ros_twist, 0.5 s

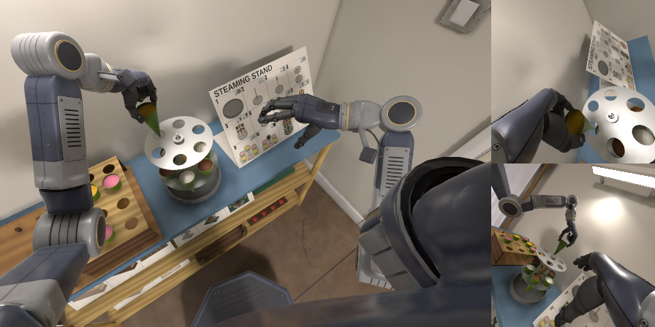R 410 -231 313, 35 45 -82, 50 65 57, 96, tips 15 -12 123, 21 106 124, 4 106 125, -13 107 122, -28 104 102. L 587 63 322, -1 0 -100, -79 61 1, 29, tips 15 -15 125, 15 -74 126, 6 -44 69, -10 -41 61, -22 -40 55. Base. Camera 99 -25 734, 51 -19 -84, -34 -94 0

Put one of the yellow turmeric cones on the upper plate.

right_twist: {linear: {x: 0.000, y: 0.000, z: 0.000}, angular: {x: 0.00, y: 0.00, z: 0.00}}
right_gripper: {position: 0.096}
right_thumb: {thumb_x: 0.000, thumb_y: 0.000, thumb_z: 0.000}
right_index: {index_x: 0.000, index_y: 0.000, index_z: 0.000}
right_middle: {middle_x: 0.000, middle_y: 0.000, middle_z: 0.000}
right_ring: {ring_x: 0.000, ring_y: 0.000, ring_z: 0.000}
right_little: {little_x: 0.000, little_y: 0.000, little_z: 0.000}
left_twist: {linear: {x: 0.001, y: 0.001, z: -0.120}, angular: {x: 0.00, y: 0.00, z: 0.00}}
left_gripper: {position: 0.014}
left_thumb: {thumb_x: 0.000, thumb_y: 0.000, thumb_z: 0.000}
left_index: {index_x: 0.000, index_y: 0.000, index_z: 0.000}
left_middle: {middle_x: 0.000, middle_y: 0.000, middle_z: 0.000}
left_ring: {ring_x: 0.000, ring_y: 0.000, ring_z: 0.000}
left_little: {little_x: 0.000, little_y: 0.000, little_z: 0.000}
cmd_vel: {linear: {x: 0.000, y: 0.000}, angular: {z: 0.000}}
